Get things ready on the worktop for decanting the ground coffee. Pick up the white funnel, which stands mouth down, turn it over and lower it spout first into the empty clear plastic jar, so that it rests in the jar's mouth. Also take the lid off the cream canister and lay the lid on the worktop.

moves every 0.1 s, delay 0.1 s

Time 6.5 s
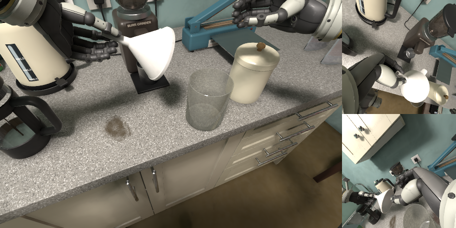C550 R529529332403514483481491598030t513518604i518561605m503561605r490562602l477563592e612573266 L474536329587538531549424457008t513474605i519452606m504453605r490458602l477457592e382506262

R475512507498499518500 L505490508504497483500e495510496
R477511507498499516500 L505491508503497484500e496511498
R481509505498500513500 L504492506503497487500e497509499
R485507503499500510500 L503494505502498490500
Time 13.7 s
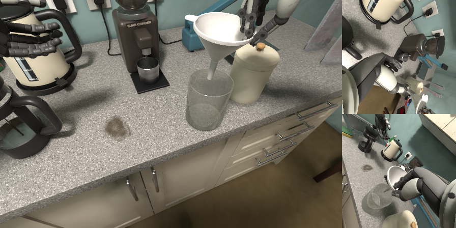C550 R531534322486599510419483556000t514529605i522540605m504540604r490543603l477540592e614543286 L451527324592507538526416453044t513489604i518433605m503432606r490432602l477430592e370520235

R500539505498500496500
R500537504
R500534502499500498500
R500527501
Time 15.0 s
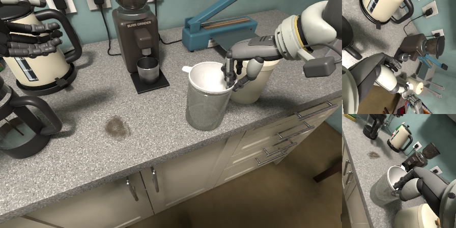C550 R531560324491599507418489557000t514529605i522540605m504540604r490543603l477540592e618550277 L451527324592507538526416453044t513489604i518433605m503432606r490432602l477430592e370520235

R500499500t500499500i500501500m500501500r500501500
R500498500l500501500
R500498500r500501500
R500498500t500501500i501502501m500502500r500501500l500502500
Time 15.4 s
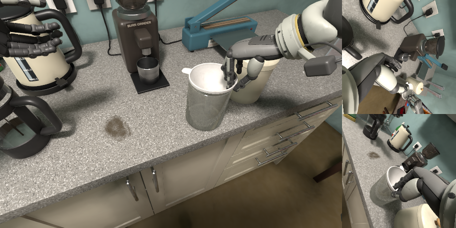C550 R531559324491599507418489557001t514527605i521539605m504541604r490545603l477540592e618550277 L451527324592507538526416453044t513489604i518433605m503432606r490432602l477430592e370520235

R500498500t500500499i501504501m500503500r500502500l500503500
R500495500t500497499i502509501m500508500r500506500l500508501
R500490500t499493499i499516499m500511501r500508499l500514500
R501482502500501500500t499490500i498518500m500512501r500510499l500515500
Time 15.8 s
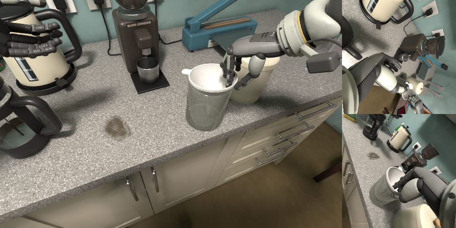C550 R531557324491599507418489557008t514525604i522543606m504547604r490549603l477546592e618550277 L451527324592507538526416453044t513489604i518433605m503432606r490432602l477430592e370520235

R503476504499502500500t499490500i498516499m499512501r500511500l500513499
R506472509499505500500t499490500i498512500m499512500r500511500l500510500
R510470514499508499500t500490500i498510500m500511500r500511500l500511500
R516470521499512499500t500494500i498506500
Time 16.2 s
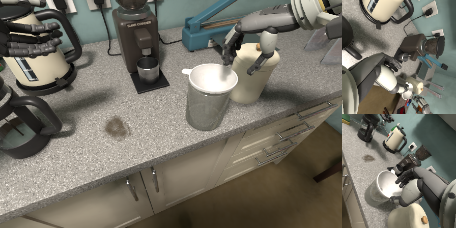C550 R533547326492599507422490561037t513513604i519563606m503562605r490562602l477563592e616548282 L451527324592507538526416453044t513489604i518433605m503432606r490432602l477430592e370520235

R520472526498515499500t500498500m500504500
R522478529497516498500t500501500
R522486530497517498500t500502500l500501500
R523498531498517498500
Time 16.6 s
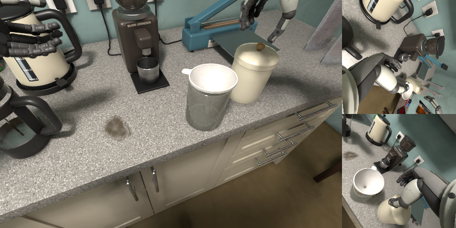C550 R542536338495600504436494577046t513509604i518568606m503568605r490568602l477569592e613543288 L451527324592507538526416453044t513489604i518433605m503432606r490432602l477430592e370520235

R523508531498517498500
R522515529498517498500
R520518527499516499500
R517517522499513499500
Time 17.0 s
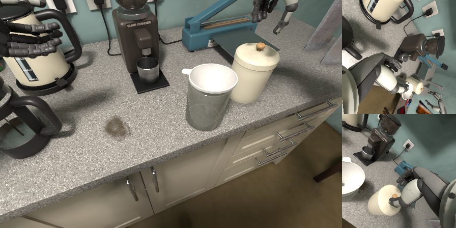C550 R551540350498600502458498590045t513510604i518568606m503568605r490568602l477570592e612543289 L451527324592507538526416453044t513489604i518433605m503432606r490432602l477430592e370520235

R513513517499509499500
R507508510499505499500
R503504504
hold
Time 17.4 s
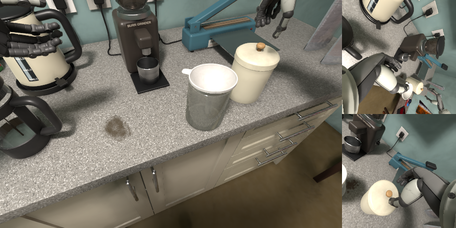C550 R556545356499600500468500595045t513511604i518568606m503568605r490568602l477570592e612544289 L451527324592507538526416453044t513489604i518433605m503432606r490432602l477430592e370520235

hold
R500500500t500501500i500499500l500501500
R500504500500501500500t500504500i500496500m500496500r500496500l500498500
R500509500t500505500i500495500m500495500r500495500l500496500
R500513500t500505500i500495500m500495500r500495500
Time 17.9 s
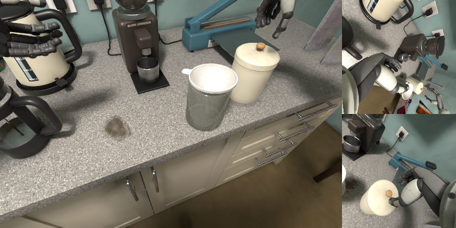C550 R556545356500600500469500595042t513512604i518566606m503567605r490567602l477570592e612544289 L451527324592507538526416453044t513489604i518433605m503432606r490432602l477430592e370520235

R500515500501500500500t500504500i500496500m500496500r500496500l500497500
R500516500t499500500i500498500m500500501l500496500
R501515500t500505499i500496499m500499500r500494500l500493500
R501512500t499500500i500498500m500499500r500499500l500501500
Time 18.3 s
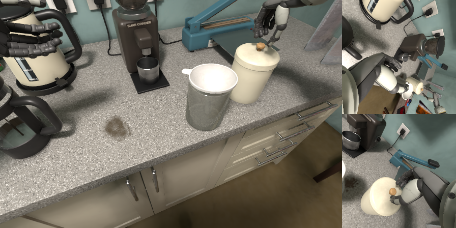C550 R556552356500600501469499595032t513516604i517561606m503562605r490561602l477565592e614546286 L451527324592507538526416453044t513489604i518433605m503432606r490432602l477430592e370520235

R500508500t500503500i500495500m500495500r500497500l500499500
Rt500503501i500496500m500495500r500495500l500497500
Rt500504500i500494500m500495500r500495500l500497500
Rt500504500i500495500m500494500r500495500l500496500
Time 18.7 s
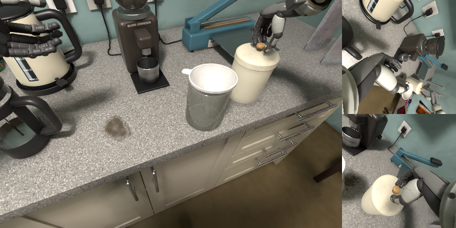C550 R556555356500600501469499595025t513519604i517556605m503558606r490557602l477561592e614547285 L451527324592507538526416453044t513489604i518433605m503432606r490432602l477430592e370520235

Rt500505500i500499500m500495500r500495500l500495500
R500500500i500501500m500494500r500495500l500495500
Rt500499500m500494500r500495500l500494499
Rt500503499i500496499m500499499l500493499
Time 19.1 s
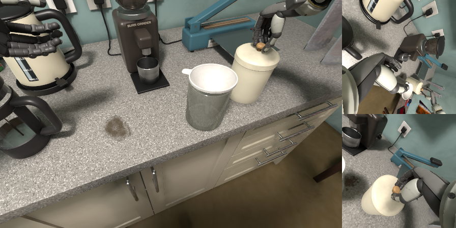C550 R556555357500600501469499595018t513523605i518555606m503552606r490550602l476556592e614547285 L451527324592507538526416453044t513489604i518433605m503432606r490432602l477430592e370520235

Rt501509497i500493498m500499498
Rt501509498r500499500
Rt500509498m500498499
Rm500497499
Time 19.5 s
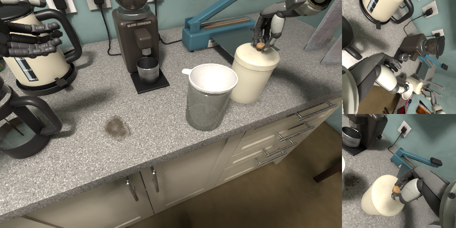C550 R556555357500600501469499595015t513525604i518554605m503552605r490547602l476549591e614547285 L451527324592507538526416453044t513489604i518433605m503432606r490432602l477430592e370520235

hold
Ri499494498
R500497500
R500494500
R500488500
R500484500
R500483500
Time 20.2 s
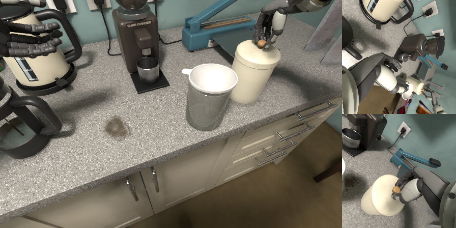C550 R556553357500600501469499595015t512524604i517553605m503551605r490547602l476549591e614546286 L451527324592507538526416453044t513489604i518433605m503432606r490432602l477430592e370520235

R500485500t501510497
R500491500i500494499
R500497500
Ri500493498
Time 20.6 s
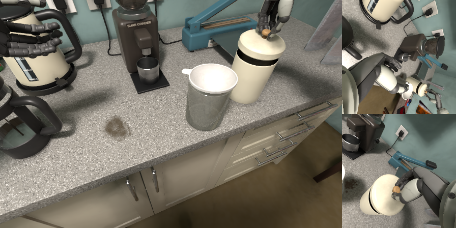C550 R556547357500600501469499595015t512525604i517554605m503551605r490547602l476549591e613544288 L451527324592507538526416453044t513489604i518433605m503432606r490432602l477430592e370520235

hold
R501500501
R509500503499502500500
R519500506499504500500t501508498i500494499
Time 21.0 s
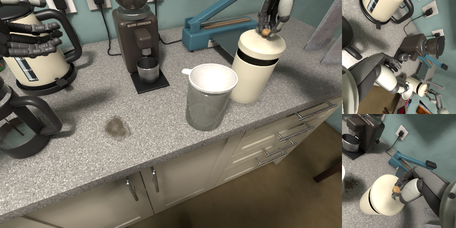C550 R556547357500600501469499595015t512525604i518553605m503551605r490547602l476549591e613544288 L451527324592507538526416453044t513489604i518433605m503432606r490432602l477430592e370520235

R532500509499506500500
R541500512498507501500
R548500514497508501500
R550502515497509501500
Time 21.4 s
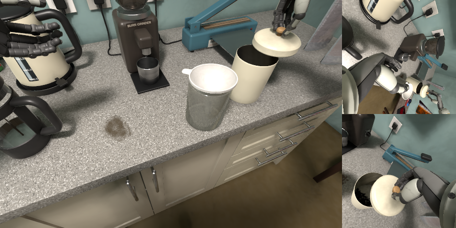C550 R569547360499600499477501597015t512525604i518553606m503551605r490547602l476549591e616543284 L451527324592507538526416453044t513489604i518433605m503432606r490432602l477430592e370520235

R545509514498509500500t502510497
R537517511498507500500t502511497i499493497
R525529507499505500500t502510497
R515538504t501508498i499494498
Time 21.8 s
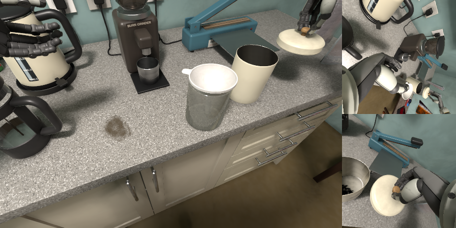C550 R588550366498600495488505599015t512525604i518553606m503551605r490547602l476549591e618541280 L451527324592507538526416453044t513489604i518433605m503432606r490432602l477430592e370520235

R506546502500501500500
R502550501
R500549500
R500542499
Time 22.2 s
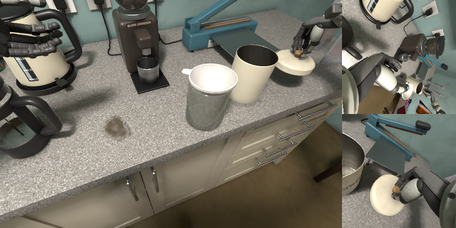C550 R592569367497600495491505599015t513525604i517553605m503551605r490547602l476549591e621544275 L451527324592507538526416453044t513489604i518433605m503432606r490432602l477430592e370520235

R500533499
R499524500t501506499i500495499m500499500
R499515501t500502500i500498500
R500508500t500500499i500501500m500501500
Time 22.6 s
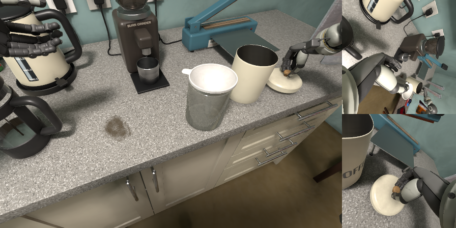C550 R591584367497600495491505599015t513524604i517553605m503551605r490547602l476549591e621547272 L451527324592507538526416453044t513489604i518433605m503432606r490432602l477430592e370520235

Rt500500499r500501500l500501500
R500500500t500499500i500501500m500501500r500502500l500502500
R500498500i500501500m500502500r500502500l500502500
R500496500t500497501i500503500m500503500r500504500l500504500
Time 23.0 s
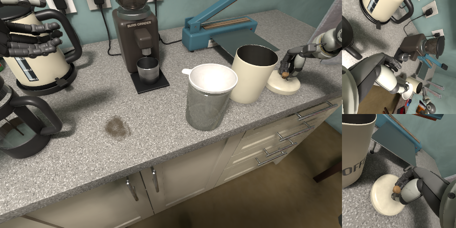C550 R591586367497600495491505599018t512523604i517555606m503552605r490548602l476550591e621547272 L451527324592507538526416453044t513489604i518433605m503432606r490432602l477430592e370520235

Rt500494500i500506500m500508500r500509500l500508500
Rt500491500i500509500m500511500r500511500l500514501
Rt500490500i500510500m500511500r500513500l500512501
Rt500494500r500511500l501509500
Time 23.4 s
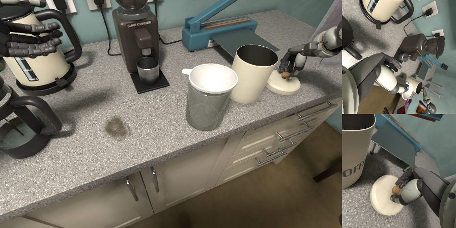C550 R591585367497600495491505599031t512517604i517561606m503560605r490556602l476559592e621547272 L451527324592507538526416453044t513489604i518433605m503432606r490432602l477430592e370520235

Rr500508500l501506499
R500497500
R500493500l500502500
R500485500
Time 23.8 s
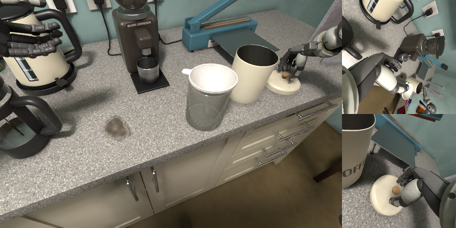C550 R591585367497600495491505599043t512511604i517568606m503567605r490568602l477569591e621547272 L451527324592507538526416453044t513489604i518433605m503432606r490432602l477430592e370520235

R500477500
R500469500
R500463500
R500459500
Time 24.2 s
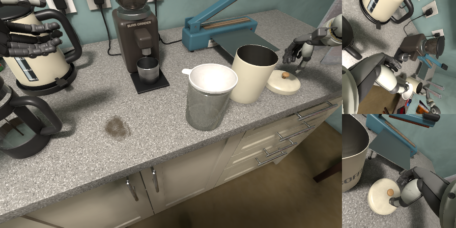C550 R592575367497600495491505599044t512511604i517568606m503567605r490568602l477570592e621545273 L451527324592507538526416453044t513489604i518433605m503432606r490432602l477430592e370520235

R500457500
R500459500
R500462500
R499469500
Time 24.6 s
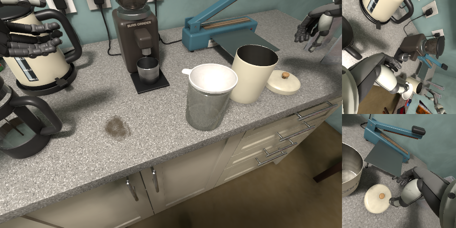C550 R592558367497600495491505599044t512511604i517568606m503567605r490568602l477570592e620542277 L451527324592507538526416453044t513489604i518433605m503432606r490432602l477430592e370520235

R500477500
R500488500
hold
hold
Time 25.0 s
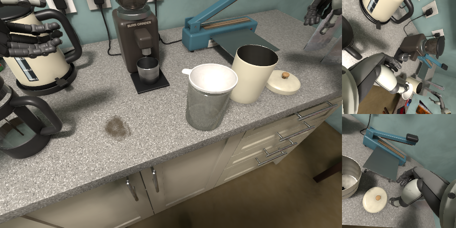C550 R592547367497600495491505599044t512511604i517568606m503567605r490568602l477570592e618540281 L451527324592507538526416453044t513489604i518433605m503432606r490432602l477430592e370520235

hold
hold
hold
hold
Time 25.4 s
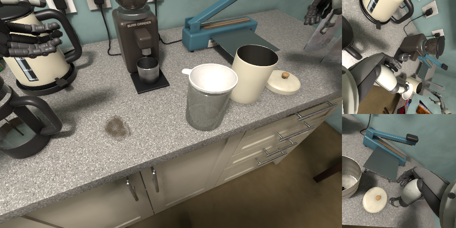C550 R592547367497600495491505599044t512511604i517568606m503567605r490568602l477570592e618540281 L451527324592507538526416453044t513489604i518433605m503432606r490432602l477430592e370520235

hold
hold
hold
hold
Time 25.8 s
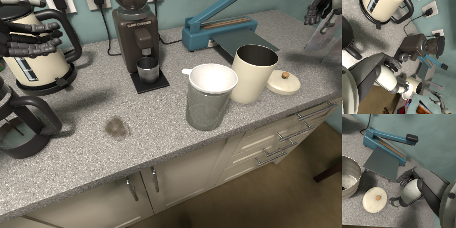C550 R592547367497600495491505599044t512511604i517568606m503567605r490568602l477570592e618540281 L451527324592507538526416453044t513489604i518433605m503432606r490432602l477430592e370520235

done
